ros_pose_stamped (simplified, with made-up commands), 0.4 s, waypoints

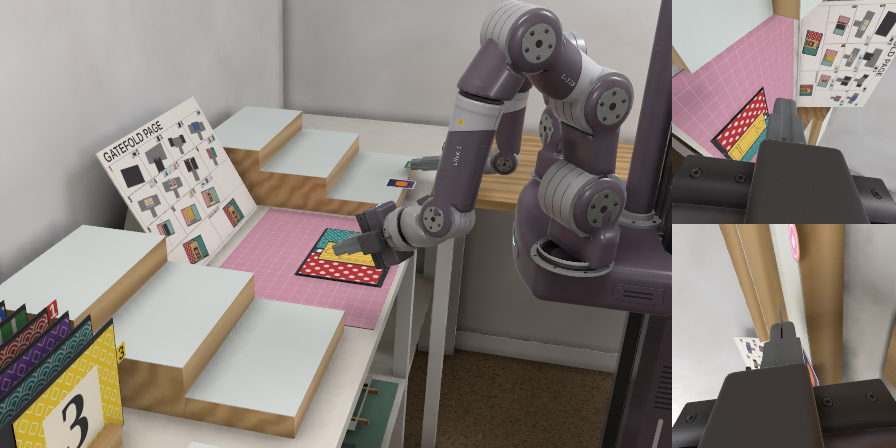R 401 -471 64, 99 -1 -16, -16 1 -99, 0. L 432 233 156, 78 -37 -50, 45 -22 87, 0. Base. Camera 190 1340 713, 21 -89 -41, -97 -23 2
right_pose: {position: {x: 0.4012, y: -0.4707, z: 0.0638}, orientation: {x: -0.533, y: 0.545, z: -0.458, w: 0.457}}
right_gripper: {position: 0.0001}
left_pose: {position: {x: 0.4321, y: 0.2325, z: 0.1564}, orientation: {x: 0.733, y: 0.462, z: 0.268, w: 0.422}}
left_gripper: {position: 0.0000}
base: {forward: 0.0000, left: 0.0000, turn_left: 0.000}

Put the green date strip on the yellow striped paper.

right_pose: {position: {x: 0.4004, y: -0.4709, z: 0.0731}, orientation: {x: -0.535, y: 0.544, z: -0.458, w: 0.457}}
right_gripper: {position: 0.0000}
left_pose: {position: {x: 0.4320, y: 0.2320, z: 0.1566}, orientation: {x: 0.733, y: 0.462, z: 0.268, w: 0.422}}
base: {forward: 0.0005, left: 0.0001, turn_left: 0.000}
